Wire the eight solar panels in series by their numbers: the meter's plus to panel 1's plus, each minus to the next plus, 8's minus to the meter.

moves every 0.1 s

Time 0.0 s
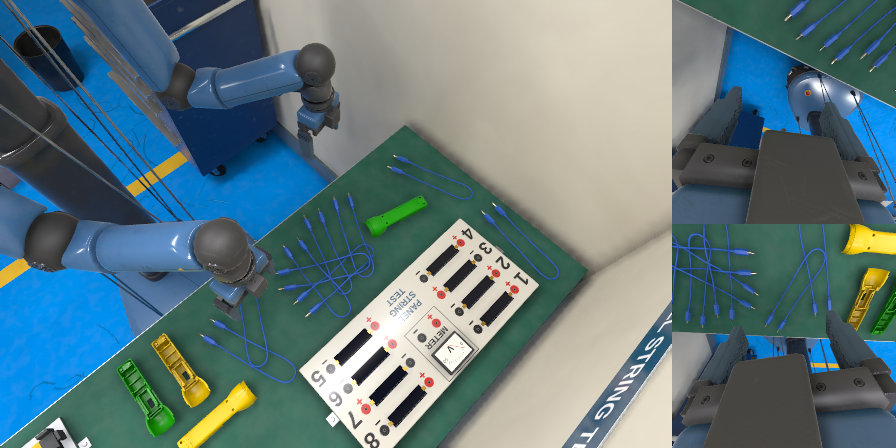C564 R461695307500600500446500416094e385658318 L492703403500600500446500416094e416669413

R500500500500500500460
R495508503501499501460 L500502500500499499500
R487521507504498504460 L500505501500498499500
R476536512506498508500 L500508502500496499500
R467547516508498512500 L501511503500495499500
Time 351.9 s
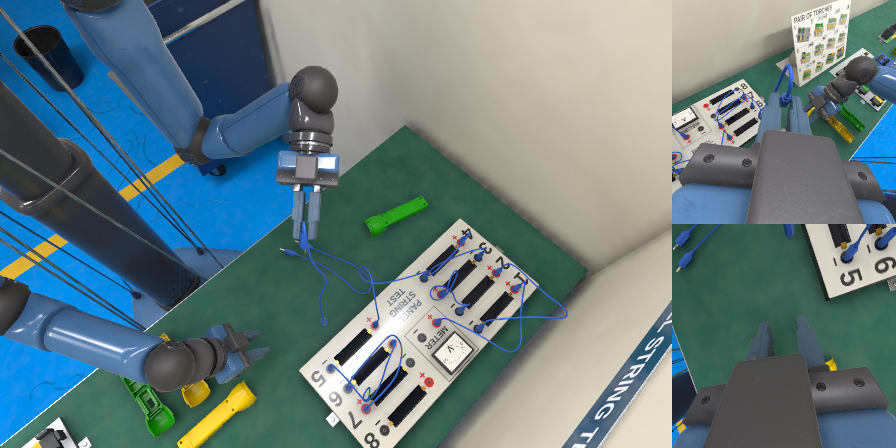C564 R462725289545584530555500416030e359674295 L489652316493544411400499507013e430674381

hold
hold
hold
hold
hold
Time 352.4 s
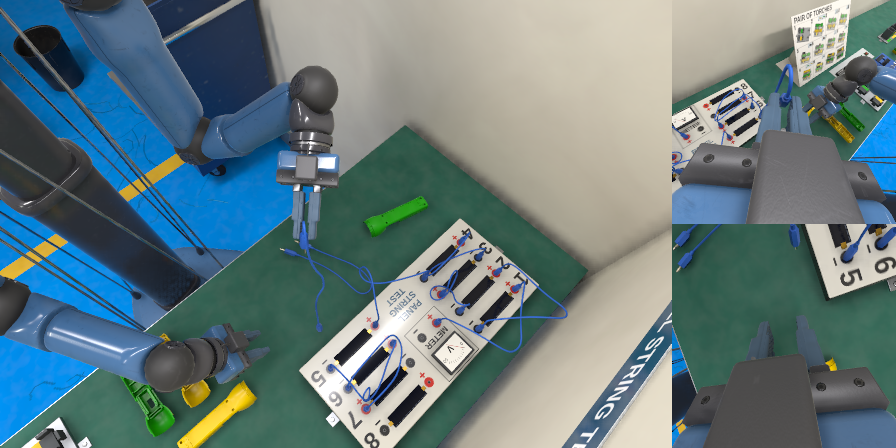C564 R462725289545584530555500416030e359674295 L489652316493544411400499507013e430674381

hold
hold
hold
hold
hold
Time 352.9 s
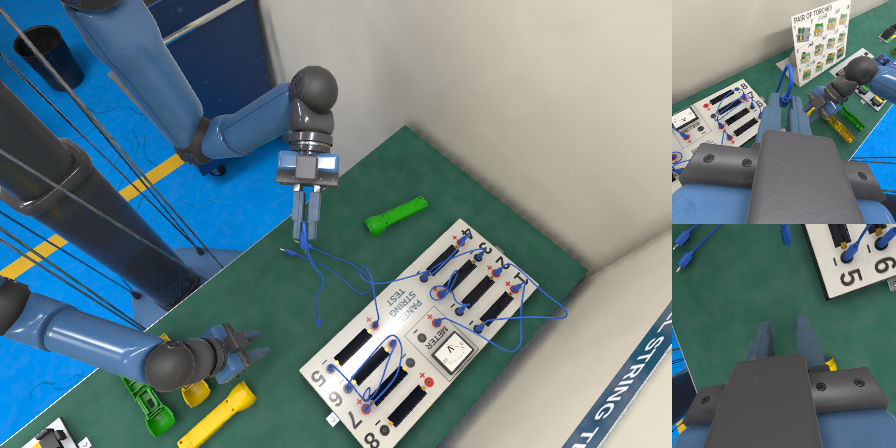C564 R462725289545584530555500416030e359674295 L489652316493544411400499507013e430674381

hold
hold
hold
hold
hold
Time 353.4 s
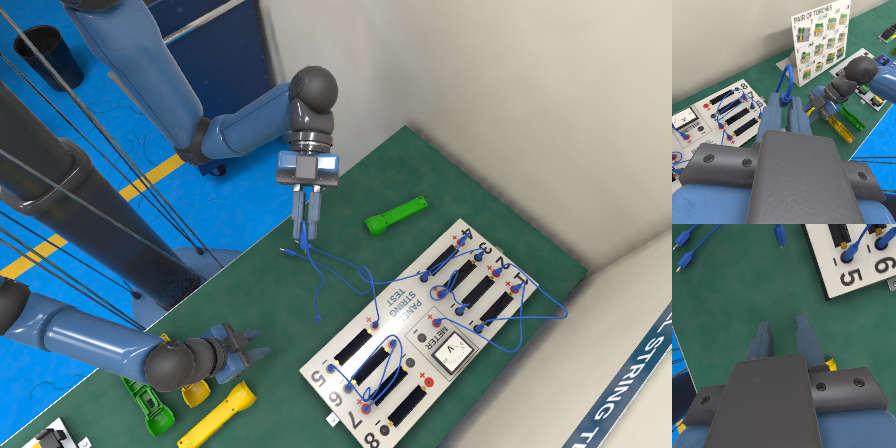C564 R462725289545584530555500416030e359674295 L489652316493544411400499507013e430674381

hold
hold
hold
hold
hold
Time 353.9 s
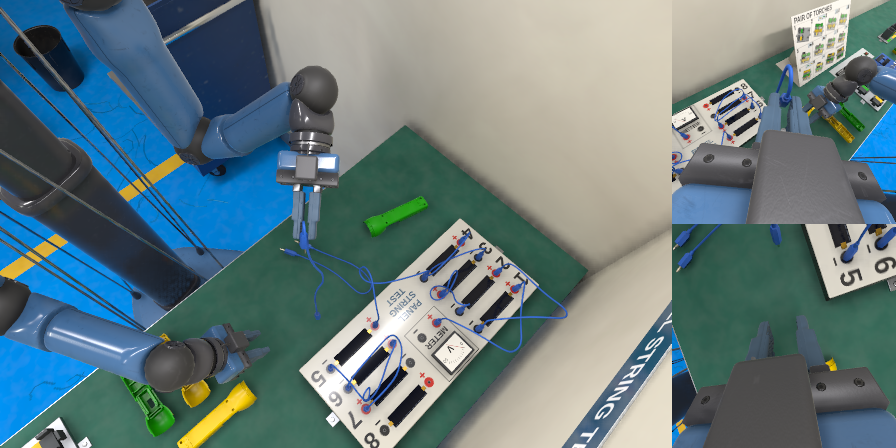C564 R462725289545584530555500416030e359674295 L489652316493544411400499507013e430674381

hold
hold
R504506507500501500500 L500504500
R508512515500503500500 L500510500
R510514518499503500500 L500515500
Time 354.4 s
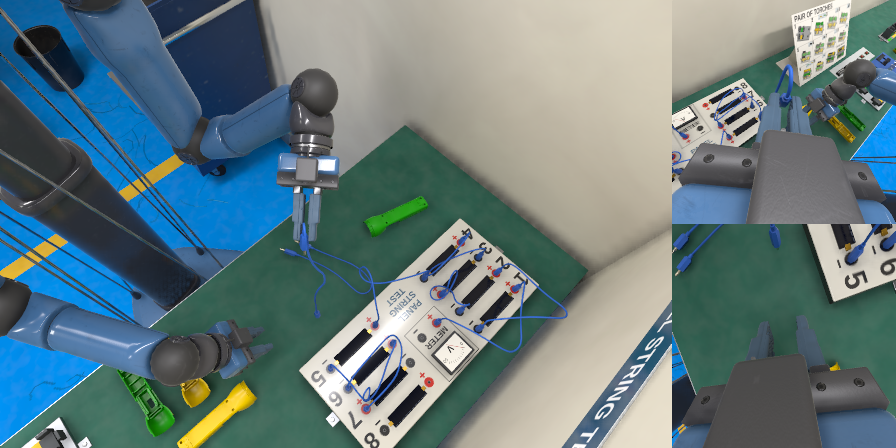C564 R464728292546584529553500415030e359674295 L489654316493544411400499507013e429674381

R510514517499503501500 L500517500
R509514517500503501500 L500516500
R509514517500503500500 L500514500
R509514517500503500500 L500510500
R508513516500502500500 L499507500
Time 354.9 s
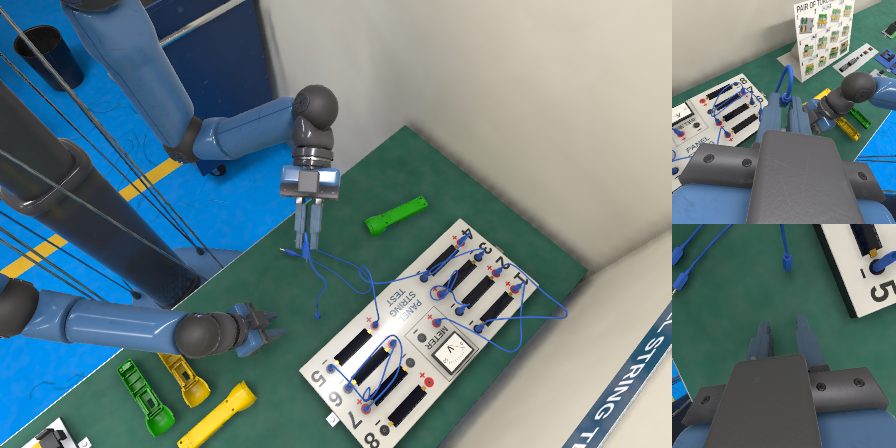C564 R468735300547585526549500413030e363674294 L489662316493544411400499507013e424674382

R505508510500501500500 L499505501
L500504501
hold
hold
L500500499
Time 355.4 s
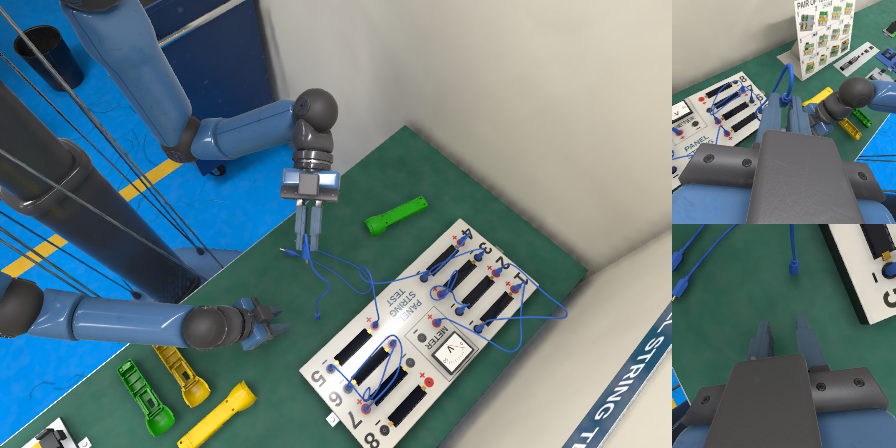C564 R470738304547585525547500412030e364674294 L489664317493544411400499507013e423674383

hold
L500500500
hold
hold
R505502502501506500500
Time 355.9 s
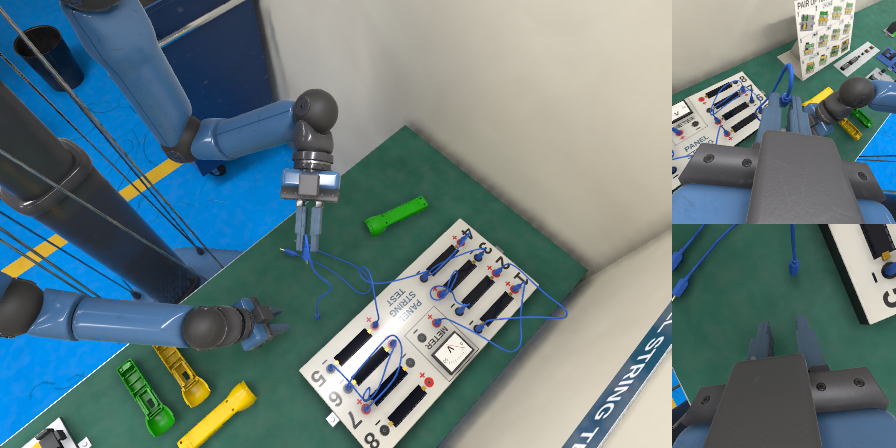C564 R471738304547585525546500411030e364674294 L489664316493544411400499507013e423674383

R510505504502513500500
R512506505502515500500
R511507504502514500500
R511506504502514500500
R511506504502514500500
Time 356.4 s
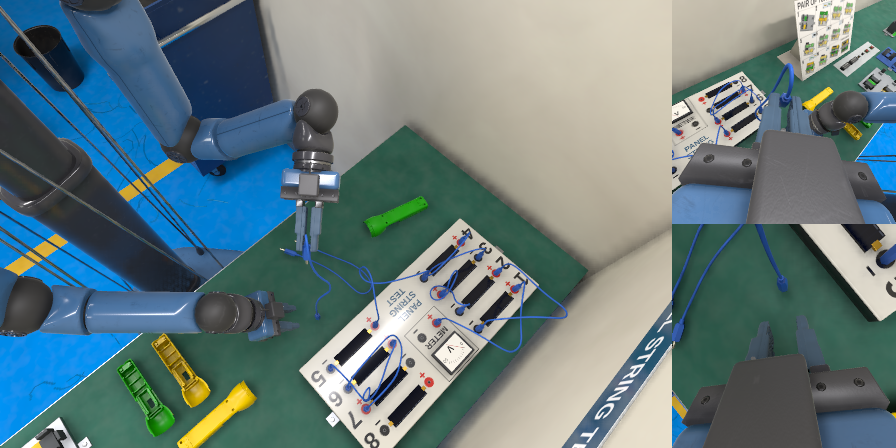C564 R477742306552584514520504402030e368674295 L489664316493544411400499507013e423674383

R511506504502514500500
R511506504501513500500
R515506503501508500500
R518506502501503500492
R518504501
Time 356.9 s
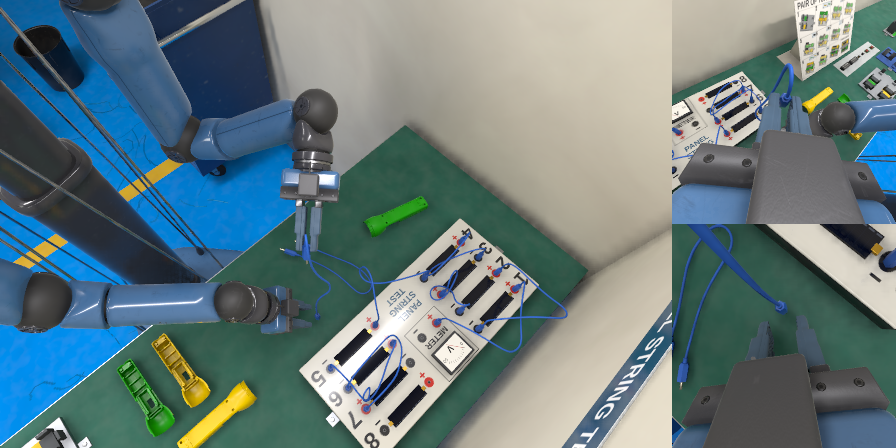C564 R485746308554584508505506400030e376673296 L489664316493544411400499507013e423674383

R515504500
R509503500
R504501500
hold
hold
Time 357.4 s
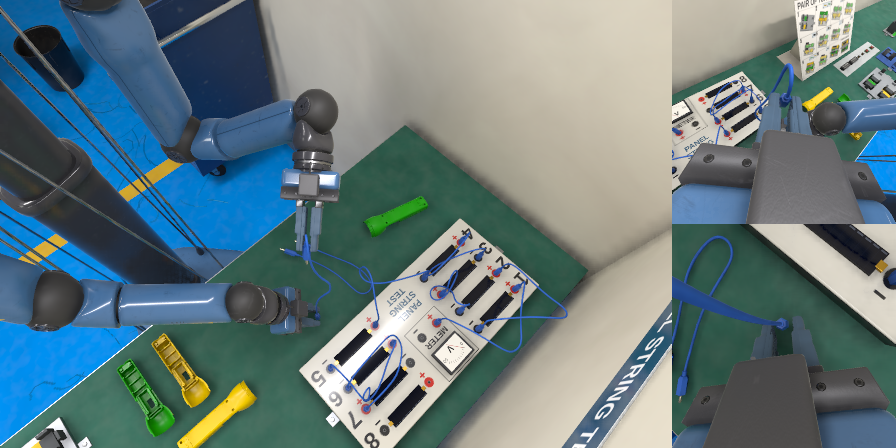C564 R489747308554584508505506400022e382671297 L489664316493544411400499507013e423674383

R499500500500500500478
R500500500
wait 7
R500501500
hold
hold
R500492500
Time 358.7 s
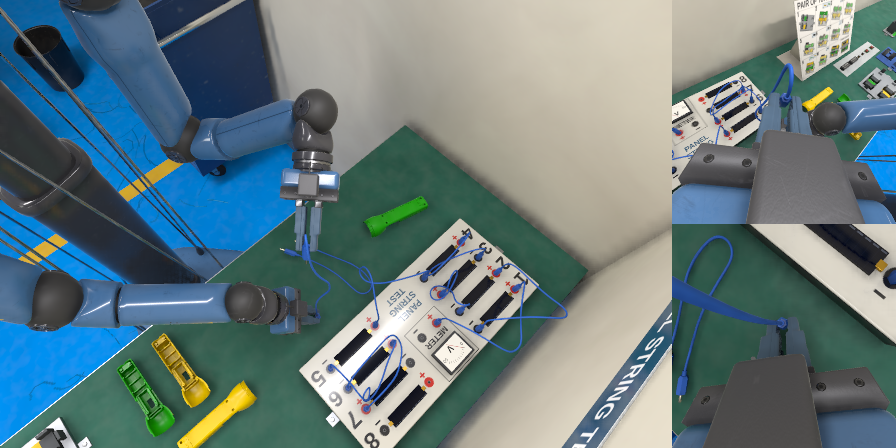C564 R489747308554584508505506400011e382671297 L489664316493544411400500507013e423674383

R499481500
R496469500
R491460499
R484454495502502502500 L498499499
R481449491505505504500 L497499497501500500500
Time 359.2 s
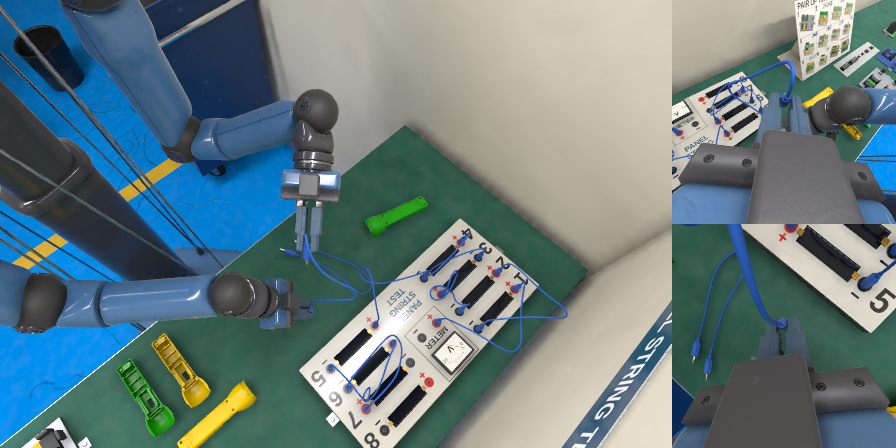C564 R485729307553584508504507400011e374673296 L489664316493544411400499507013e423674383

R484446485510508506500 L495500493503501500500
R490445478513512508500 L494500488505501501500
R498446470510515506500 L493499484506501501500
R504448462504517502500 L491499483506500501500
R509450455497520497500 L489500482506500501500
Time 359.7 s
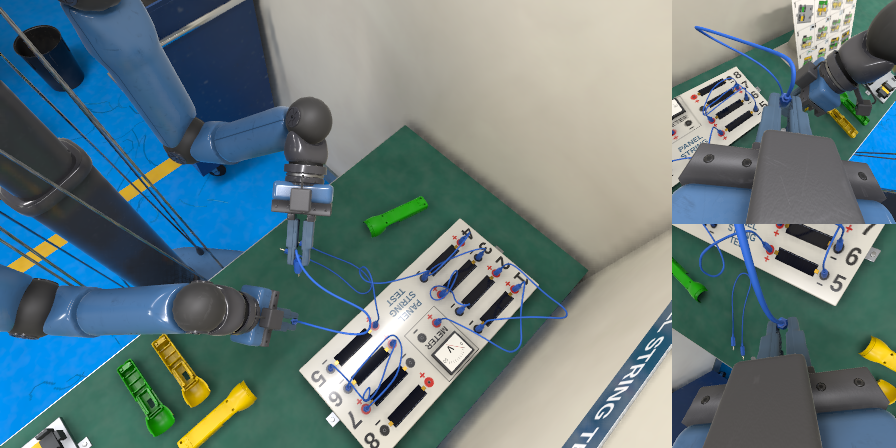C564 R480699293548587510480522405011e376673293 L485664309492552415400497508013e425674382

R513451450491523493500 L487499481507500500500
R515453448489525491500 L487498480507499500500
R516454446491525491500 L488498480506499500500
R516455445493525491500 L488499480506499500500
R515457446494525492500 L488499481505498500500
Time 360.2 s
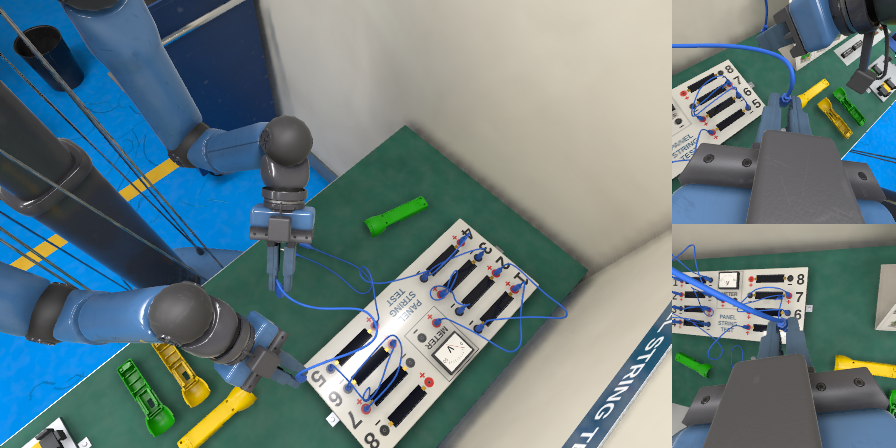C564 R487676268556579477445515418011e387670291 L479664300493561421400497506013e428674379

R512465455494521492500 L490499484504498500500
R508473466493516493500 L493499489503498500500
R504485483495509496500 L495499495
R501494496
R500498500500500499500
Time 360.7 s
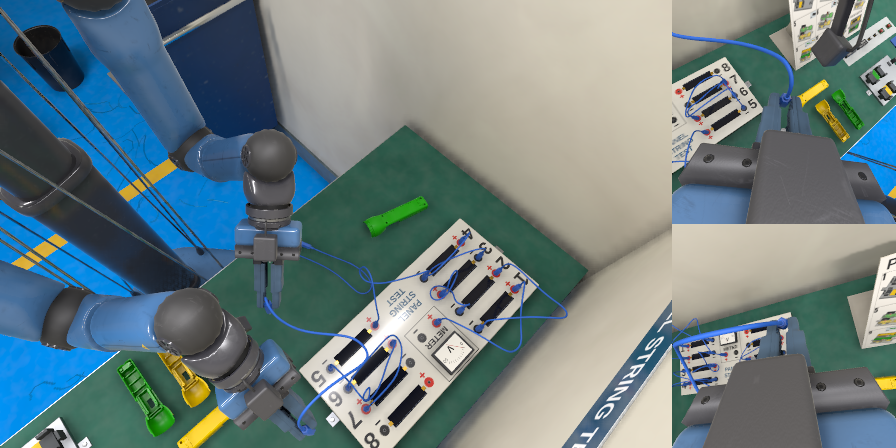C564 R491662250554570453425515435011e395667289 L475664293495566425400496503013e429674377

hold
R500501500
hold
hold
L500499500
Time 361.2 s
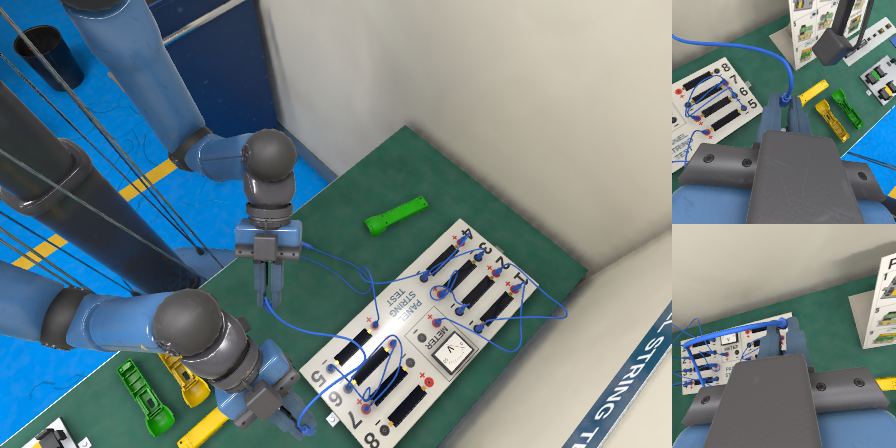C564 R491662250555570454426516435011e394667288 L475664293495566425400496503013e428674377

B501503498
B503512492
B506526484
B509539477
B511549472
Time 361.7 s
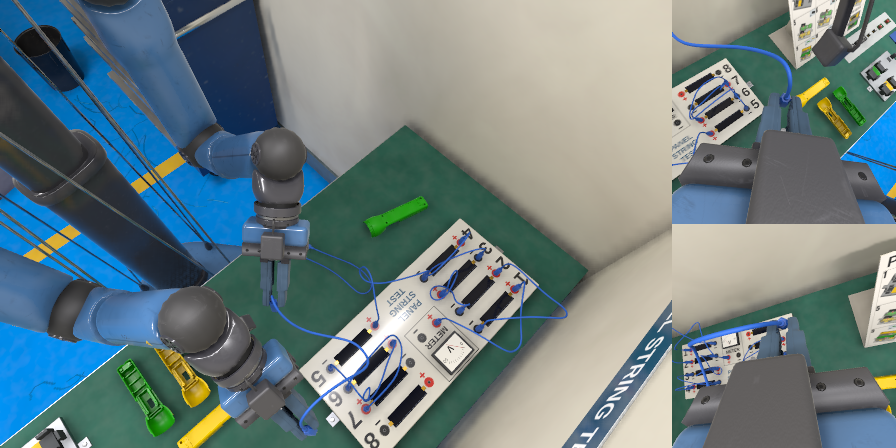C564 R493662250553569452423516438011e399667294 L479663294492566426400497508013e437674381

B512555469
B513557467
B513555467
B512550470
B510541474
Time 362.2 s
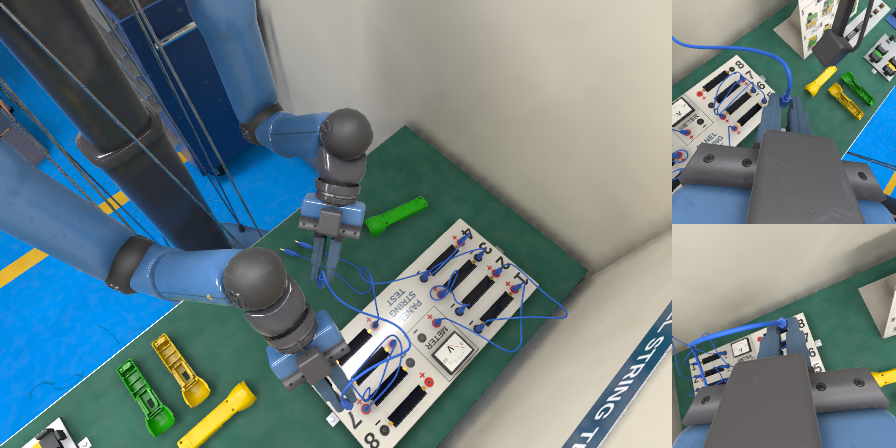C564 R506662258546569445416515448011e416667312 L497663304483566427402496520013e465674393

B508530481
B504518489
B501508495
B500507495
B500516490
